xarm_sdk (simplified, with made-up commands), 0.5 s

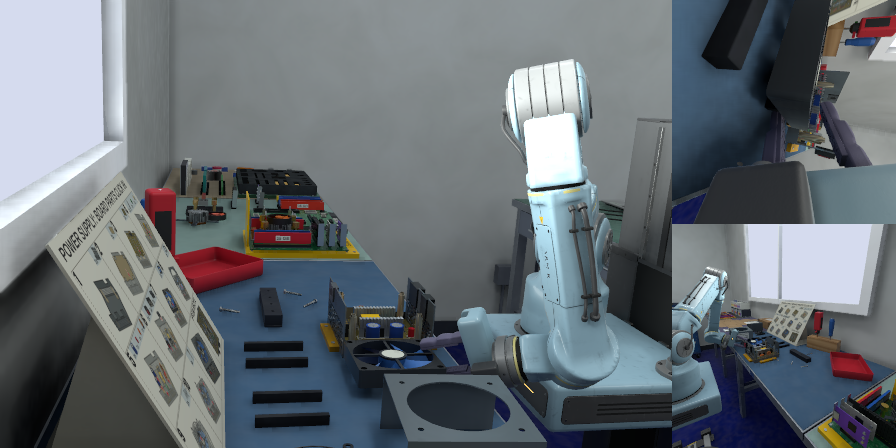R 378 232 16, 79 -51 -35, 36 -7 93, 37. Base. Camera 693 1067 411, -18 -96 -21, -98 17 6
arm.set_servo_cartesian([378.2, 231.7, 15.9, 110.4, 7.8, 59.7])
arm.set_gripper_position(433)
base.move(0.0, 0.0, 0.0)

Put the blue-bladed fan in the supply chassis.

arm.set_servo_cartesian([378.1, 231.1, 15.7, 110.1, 7.8, 59.6])
arm.set_gripper_position(0)
base.move(0.0, 0.2, 0.0)
